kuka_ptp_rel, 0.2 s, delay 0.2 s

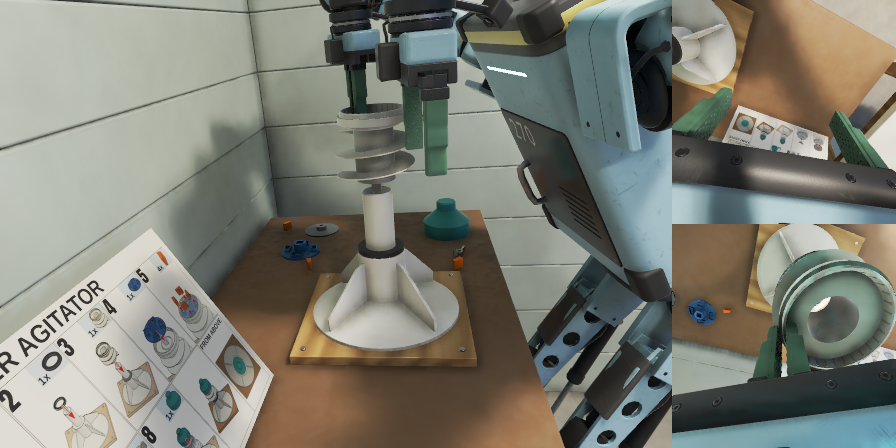R joints 145 26 -94 112 -61 89 -116, 388 -70 385, -1 1 -100, -34 94 1, 7. L joints 11 131 35 131 130 -75 53, 341 265 380, 0 0 -100, 0 100 0, 110. Torso joints 417. Base. Camera 442 800 507, 1 -93 -36, -100 3 -9

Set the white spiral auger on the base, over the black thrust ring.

R: PTP_REL {A1 -2.31, A2 0.12, A3 -1.39, A4 1.60, A5 -2.98, A6 -1.96, A7 0.99}
R: GRIP(0.0)
L: PTP_REL {A1 0.00, A2 0.04, A3 0.03, A4 -0.08, A5 0.04, A6 -0.03, A7 -0.04}
